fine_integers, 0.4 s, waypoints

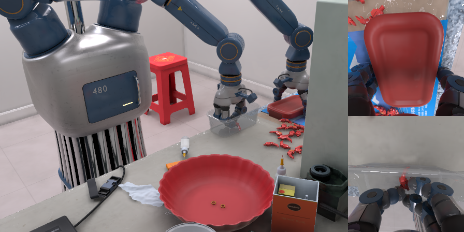R 440 246 26, 0 0 -100, 0 -100 0, 0, tips 0 -12 108, 18 12 112, -16 5 110. L 490 472 21, 1 0 -100, -100 -1 -1, 101, tips 0 62 116, 15 -62 117, -15 -61 117. Camera 1147 -444 519, -74 51 -43, 59 80 -7
44003,24555,2581,-31402,-54,20,0,0,-1230,10806,1768,1196,11192,-1590,476,10965,49028,47229,2093,-22284,22081,-67,10103,0,6213,11594,1520,-6184,11726,-1542,-6117,11705

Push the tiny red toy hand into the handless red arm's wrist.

44014,24567,2573,-31403,-53,21,2236,0,-2330,10806,1516,2198,10950,-1490,2175,10900,48980,47199,1959,-22309,22102,-30,8065,0,6079,11588,1520,-5406,11709,-1543,-5816,11684
